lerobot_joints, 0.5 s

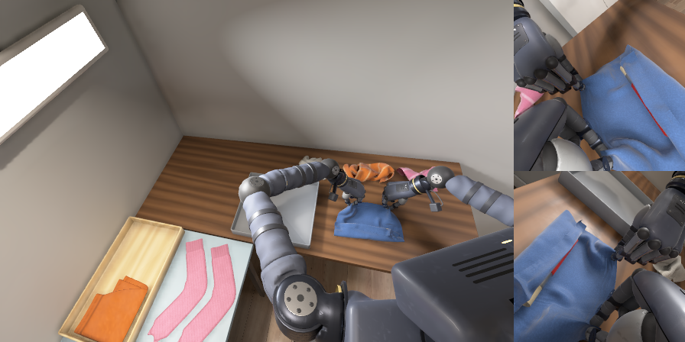R joints 68 33 -83 82 100 -56 -49, 541 -66 47, 0 -1 -100, 3 100 -1, 0, tips 16 39 123, 17 53 124, 7 45 63, -10 43 56, -22 42 51. L joints 83 33 -106 83 119 -44 -56, 539 74 45, -1 0 -100, -3 100 0, 0, tips 16 -40 123, 17 -53 124, 6 -45 63, -10 -43 56, -22 -42 51. Torso joints 671. Base. Camera -27 213 972, 58 24 -78, 21 -97 -14
{"right_j1.pos": 68.3, "right_j2.pos": 33.0, "right_j3.pos": -82.7, "right_j4.pos": 82.1, "right_j5.pos": 99.8, "right_j6.pos": -56.3, "right_j7.pos": -49.4, "right_grip.pos": 0, "right_thumb_x.pos": 16.0, "right_thumb_y.pos": 39.4, "right_thumb_z.pos": 123.1, "right_index_x.pos": 16.7, "right_index_y.pos": 53.1, "right_index_z.pos": 123.9, "right_middle_x.pos": 6.6, "right_middle_y.pos": 44.9, "right_middle_z.pos": 63.0, "right_ring_x.pos": -9.8, "right_ring_y.pos": 42.7, "right_ring_z.pos": 55.9, "right_little_x.pos": -22.1, "right_little_y.pos": 41.8, "right_little_z.pos": 51.1, "left_j1.pos": 82.8, "left_j2.pos": 33.4, "left_j3.pos": -106.0, "left_j4.pos": 82.5, "left_j5.pos": 118.9, "left_j6.pos": -43.7, "left_j7.pos": -56.4, "left_grip.pos": 0, "left_thumb_x.pos": 16.0, "left_thumb_y.pos": -39.8, "left_thumb_z.pos": 123.1, "left_index_x.pos": 16.6, "left_index_y.pos": -53.3, "left_index_z.pos": 123.8, "left_middle_x.pos": 6.4, "left_middle_y.pos": -45.0, "left_middle_z.pos": 62.7, "left_ring_x.pos": -9.8, "left_ring_y.pos": -43.1, "left_ring_z.pos": 55.8, "left_little_x.pos": -21.8, "left_little_y.pos": -41.7, "left_little_z.pos": 51.2, "t1.pos": 671.3, "forward.pos": 0.0, "left.pos": 0.0, "turn_left.pos": 0.0}

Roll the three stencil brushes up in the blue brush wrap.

{"right_j1.pos": 68.6, "right_j2.pos": 34.3, "right_j3.pos": -83.1, "right_j4.pos": 85.4, "right_j5.pos": 97.9, "right_j6.pos": -54.9, "right_j7.pos": -47.3, "right_grip.pos": 0, "right_thumb_x.pos": 19.0, "right_thumb_y.pos": 65.7, "right_thumb_z.pos": 110.7, "right_index_x.pos": 21.6, "right_index_y.pos": 28.4, "right_index_z.pos": 110.8, "right_middle_x.pos": 6.5, "right_middle_y.pos": 44.1, "right_middle_z.pos": 63.7, "right_ring_x.pos": -9.9, "right_ring_y.pos": 42.6, "right_ring_z.pos": 56.0, "right_little_x.pos": -21.5, "right_little_y.pos": 42.0, "right_little_z.pos": 51.6, "left_j1.pos": 84.3, "left_j2.pos": 34.7, "left_j3.pos": -107.4, "left_j4.pos": 85.9, "left_j5.pos": 117.3, "left_j6.pos": -41.2, "left_j7.pos": -54.7, "left_grip.pos": 0, "left_thumb_x.pos": 19.1, "left_thumb_y.pos": -66.6, "left_thumb_z.pos": 110.1, "left_index_x.pos": 22.0, "left_index_y.pos": -28.8, "left_index_z.pos": 110.6, "left_middle_x.pos": 6.4, "left_middle_y.pos": -44.4, "left_middle_z.pos": 62.9, "left_ring_x.pos": -9.9, "left_ring_y.pos": -43.4, "left_ring_z.pos": 55.7, "left_little_x.pos": -21.4, "left_little_y.pos": -41.5, "left_little_z.pos": 51.6, "t1.pos": 672.9, "forward.pos": 0.0, "left.pos": 0.0, "turn_left.pos": 0.0}
